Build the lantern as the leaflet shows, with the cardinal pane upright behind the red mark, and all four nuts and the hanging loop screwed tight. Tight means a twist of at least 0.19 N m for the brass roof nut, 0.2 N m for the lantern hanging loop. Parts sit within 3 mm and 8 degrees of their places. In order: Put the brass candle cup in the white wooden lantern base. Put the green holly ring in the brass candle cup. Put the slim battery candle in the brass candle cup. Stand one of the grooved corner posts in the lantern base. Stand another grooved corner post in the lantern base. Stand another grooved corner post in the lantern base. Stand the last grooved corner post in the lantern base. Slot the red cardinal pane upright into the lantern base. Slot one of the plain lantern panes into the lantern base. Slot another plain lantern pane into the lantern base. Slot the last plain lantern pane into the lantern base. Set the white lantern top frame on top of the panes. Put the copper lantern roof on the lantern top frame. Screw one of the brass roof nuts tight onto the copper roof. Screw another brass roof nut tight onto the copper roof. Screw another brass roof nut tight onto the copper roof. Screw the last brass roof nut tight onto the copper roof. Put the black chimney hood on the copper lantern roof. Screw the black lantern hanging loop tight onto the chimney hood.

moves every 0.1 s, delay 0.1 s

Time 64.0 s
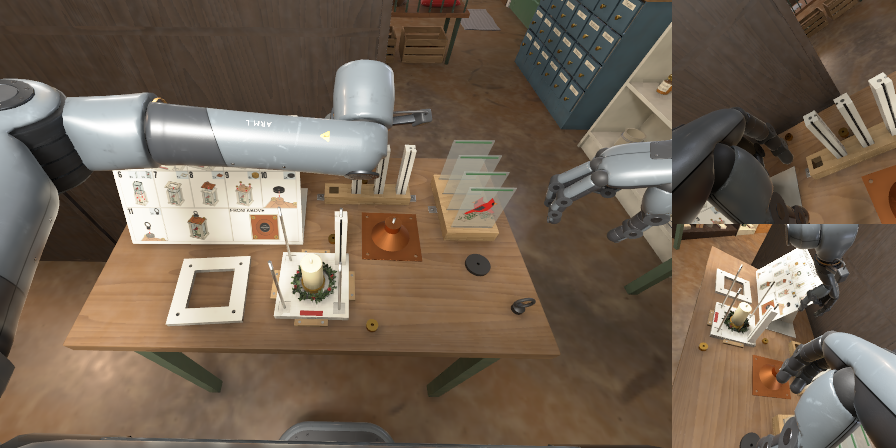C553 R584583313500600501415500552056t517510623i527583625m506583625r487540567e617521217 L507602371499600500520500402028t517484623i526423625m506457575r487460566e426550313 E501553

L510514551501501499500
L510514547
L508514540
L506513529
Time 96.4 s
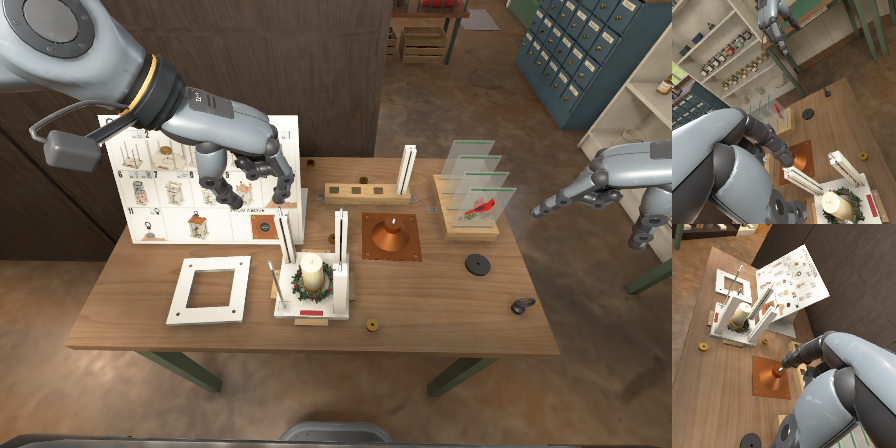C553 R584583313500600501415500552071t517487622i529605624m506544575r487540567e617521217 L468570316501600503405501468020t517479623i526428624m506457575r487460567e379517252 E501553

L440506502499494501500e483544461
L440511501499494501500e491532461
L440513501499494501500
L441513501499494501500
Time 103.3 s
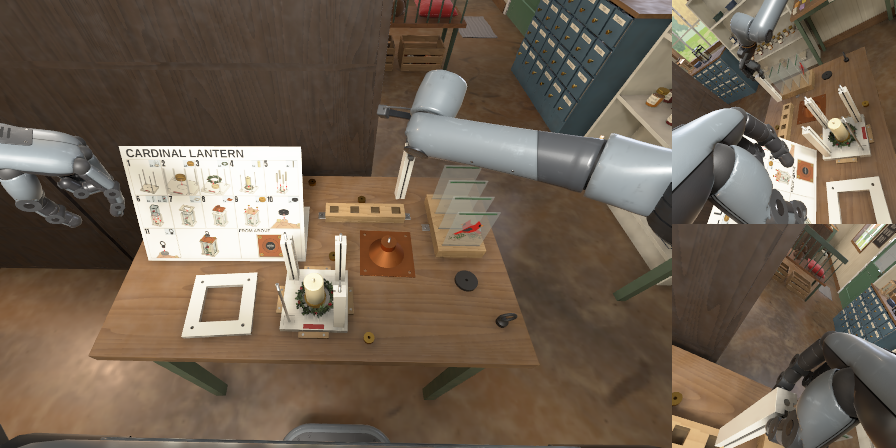C553 R545620395500600500526500597008t516529623i525562625m506545564r486542556e594558300 L417581317500600501413500452020t517479623i526428624m506457575r487460567e375537224 E501553

hold
hold
L499500500
hold
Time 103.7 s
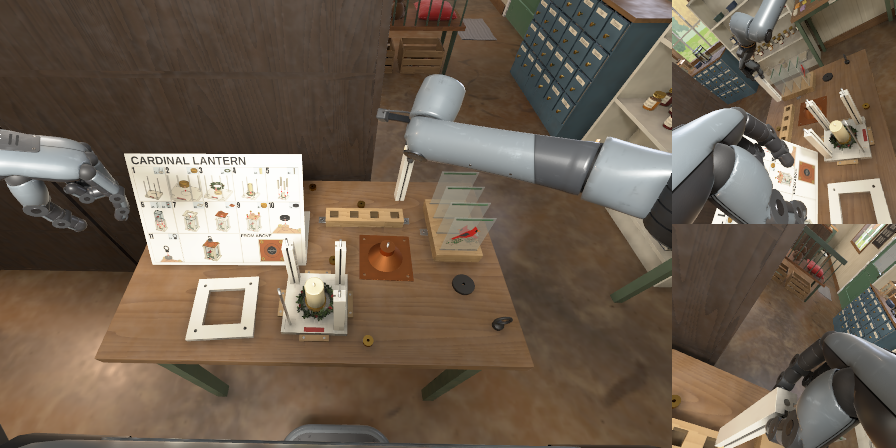C553 R545622395500600500526500597008t516529623i525562625m506545564r486542556e594559299 L417583317500600501413500452020t517479623i526428624m506457575r487460567e375539224 E501553

hold
R498487496500498500500
R493475491500495500500t506519494i498480492m500500499r500501500
R482469480500489500500
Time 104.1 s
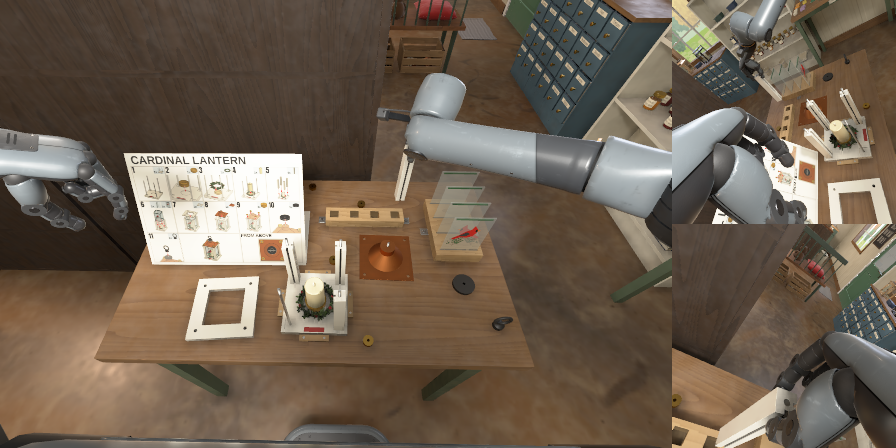C553 R545618394500600501524499597008t516529623i525562625m506545564r486542556e596557299 L417583317500600501413500452020t517479623i526428624m506457575r487460567e375539224 E501553

R471469468500483500500
R465471461500479500500 L500499499
R462474458499477500500e511483492
R461475457499476500500
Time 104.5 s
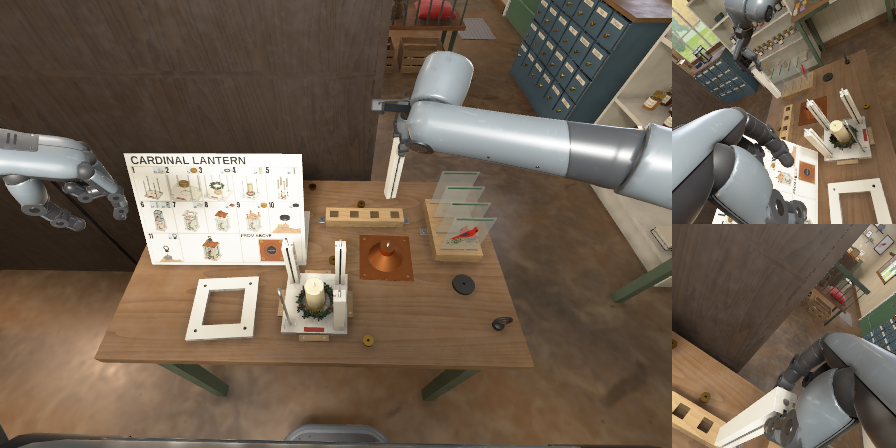C553 R532605381500600501497499600009t517528623i525562625m506545563r486543556e601551295 L417582317500600501413500452020t517479623i526428624m506457575r487460567e375539224 E501553

R461475457499476500500
R460477456499476501500
R459480455499476501500
R459484455500475500500
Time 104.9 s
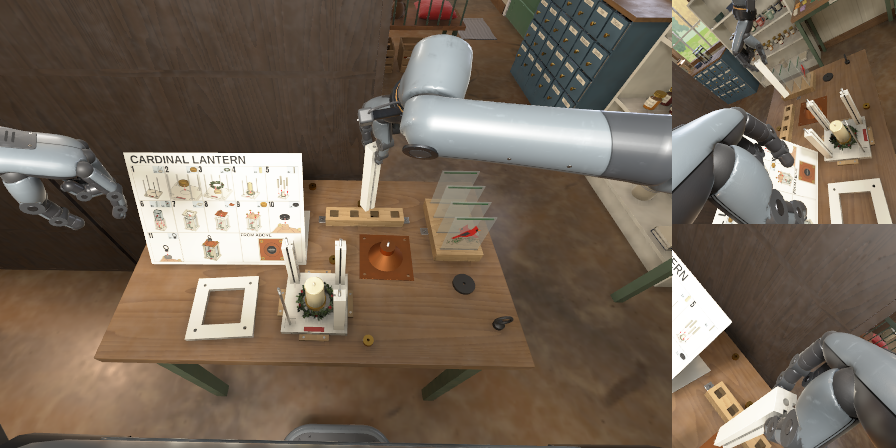C553 R515595362500600501463499593009t517528623i525562625m506545563r486543556e603546293 L417582317500600501413500452020t517479623i526428624m506457575r487460567e375539224 E501553

R458488454500474500500e495493505
R457493453499474500500e491493508
R457496454499474500500
R457498454499474501500
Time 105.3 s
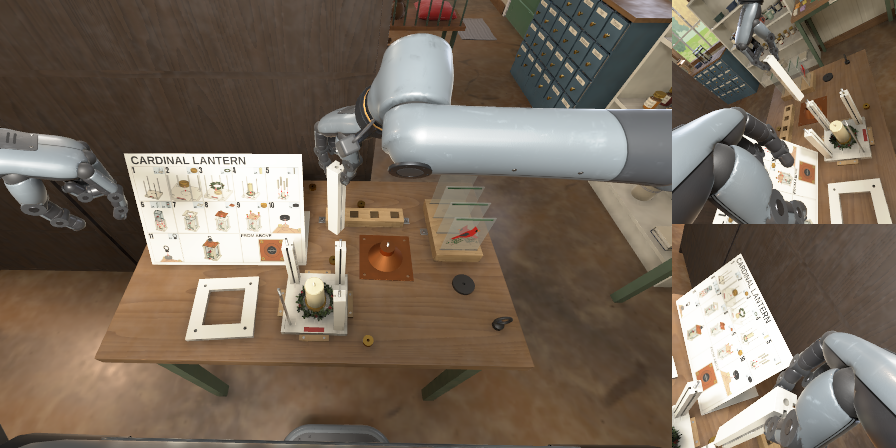C553 R496590343500600501431499572009t517528623i525562625m506545563r486543556e599544297 L417582317500600501413500452020t517479623i526428624m506457575r487460567e375539224 E501553

R458499454500475501500
R461501456500476500500
R465502461500478500500
R474504471500484501500
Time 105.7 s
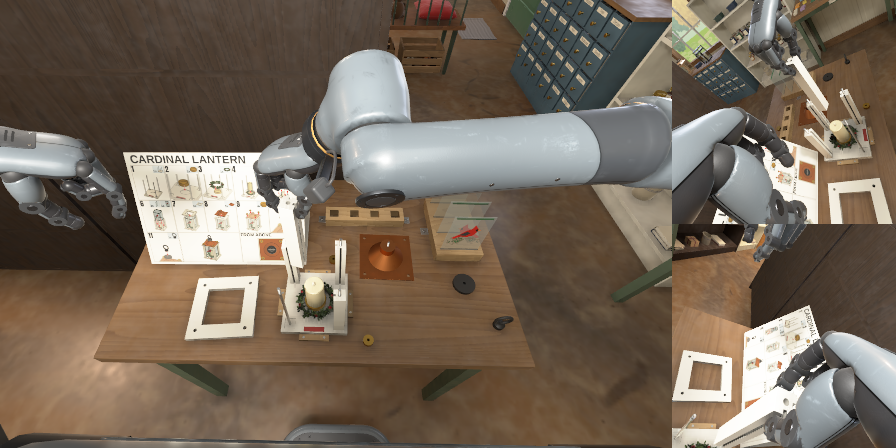C553 R476590321499600502408499538009t517528623i525562625m506545563r486543556e589545304 L417582317500600501413500452020t517479623i526428624m506457575r487460567e375539224 E501553

R484506482499490501500
R493506492
R499505498
R501505500
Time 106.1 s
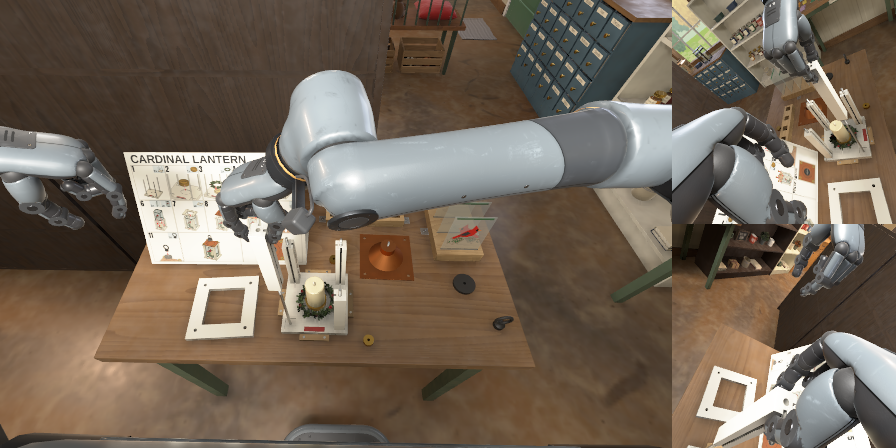C553 R472592317499600501405498530009t517528623i525562625m506545563r486543556e586547305 L417582317500600501413500452020t517479623i526428624m506457575r487460567e375539224 E501553

R501504500t503519494
hold
hold
hold
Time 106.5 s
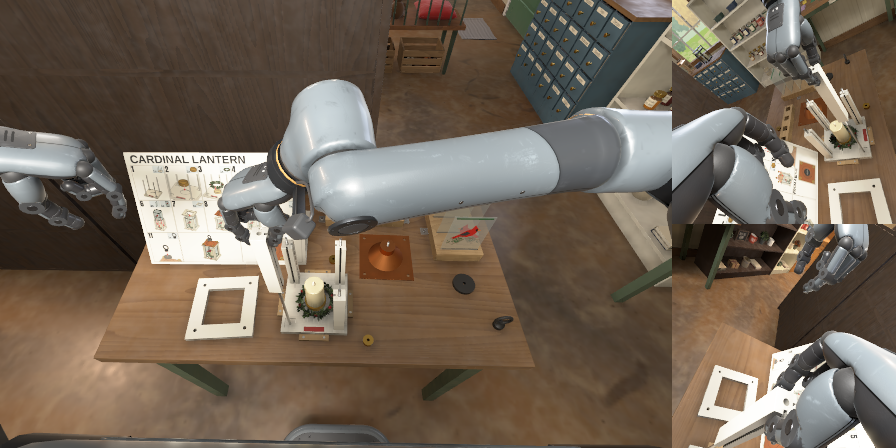C553 R472594317498600501405498530009t517528623i525562625m506545563r486543556e586548305 L417582317500600501413500452020t517479623i526428624m506457575r487460567e375539224 E501553

hold
hold
R501501501500499500500
R501503501e501497500
R501504501500499500500
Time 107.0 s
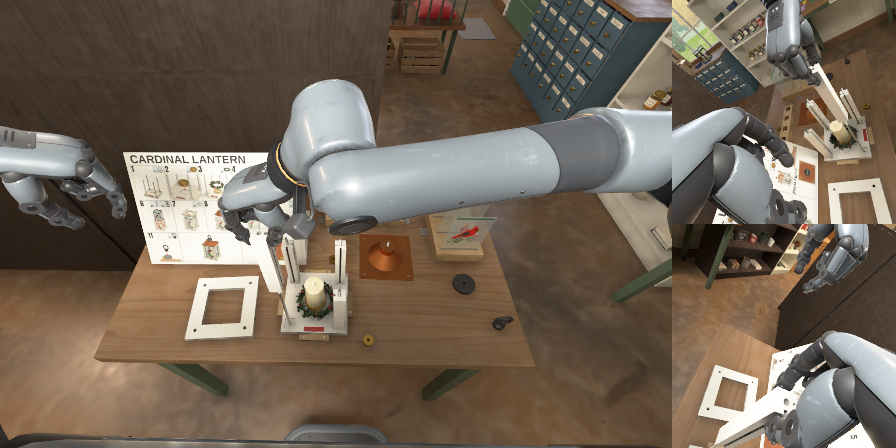C553 R472594317498600501404498529008t516528623i525562625m506545563r486543556e586548305 L417582317500600501413500452020t517479623i526428624m506457575r487460567e375538224 E501553

R501505500
R501506500
R500505500
R500505500
